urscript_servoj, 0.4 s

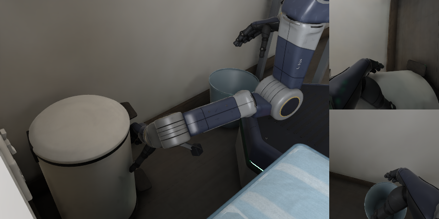R joints -37 -20 10 125 7 -57 41, 354 -25 366, 4 54 -84, 100 -5 1, 96, tips 15 -12 123, 21 106 124, 4 106 125, -13 107 122, -28 104 102. L joints 66 6 9 80 44 -77 -132, 309 525 218, 30 46 -84, -78 62 6, 96, tips 11 9 123, 21 -106 124, 4 -106 125, -13 -107 122, -28 -102 103. Torso joints 86. Camera -180 819 831, 60 -50 -62, -64 -77 0
servoj([-0.6423, -0.3405, 0.1783, 2.1818, 0.1257, -1.0030, 0.7236]) # right
rq_move(0) # right
set_thumb([0.015, -0.012, 0.123]) # right
set_index([0.021, 0.106, 0.124]) # right
set_middle([0.004, 0.106, 0.125]) # right
set_ring([-0.013, 0.107, 0.122]) # right
set_little([-0.028, 0.104, 0.102]) # right
servoj([1.1527, 0.1041, 0.1561, 1.4032, 0.7699, -1.3438, -2.3079]) # left
rq_move(0) # left
set_thumb([0.011, 0.009, 0.123]) # left
set_index([0.021, -0.106, 0.124]) # left
set_middle([0.004, -0.106, 0.125]) # left
set_ring([-0.013, -0.107, 0.122]) # left
set_little([-0.028, -0.102, 0.103]) # left
set_torso([0.086])

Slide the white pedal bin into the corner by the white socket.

servoj([1.1542, -0.1024, 0.1734, 1.6738, 0.7986, -1.4112, -2.2774]) # left
set_thumb([0.014, 0.012, 0.123]) # left
set_little([-0.029, -0.104, 0.103]) # left
